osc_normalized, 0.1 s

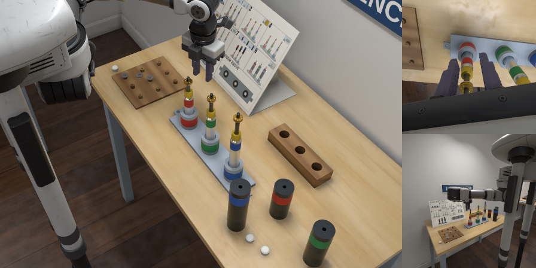R 626 44 191, 0 0 -100, 33 -95 0, 32. Base. Camera 67 -784 1074, 37 55 -75, 83 -55 0

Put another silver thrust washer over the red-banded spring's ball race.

[-0.024, 0.128, -0.076, 0.000, 0.000, 0.000, 0.41, 0.000, 0.000, 0.000]
